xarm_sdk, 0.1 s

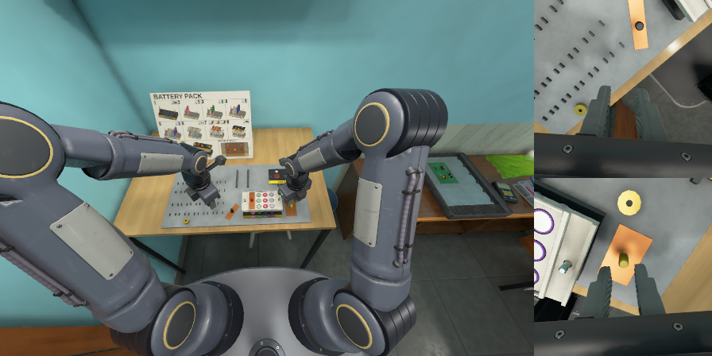R 423 -108 64, 0 0 -100, 51 -86 0, 23. L 384 183 139, 0 0 -100, -74 -68 0, 24. Base. Camera 46 -2 742, 59 -2 -81, -3 -100 0
right.set_servo_cartesian([422.7, -108.2, 64.4, -179.9, -0.3, 30.8])
right.set_gripper_position(175)
left.set_servo_cartesian([384.4, 183.2, 138.6, -179.9, -0.1, -47.5])
left.set_gripper_position(188)
base.move(0.0, 0.0, 0.0)

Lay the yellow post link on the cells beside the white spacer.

right.set_servo_cartesian([422.5, -107.9, 58.8, -179.9, -0.3, 30.7])
left.set_servo_cartesian([384.4, 183.6, 138.9, -179.8, -0.1, -47.6])
base.move(-0.1, -0.1, 0.0)
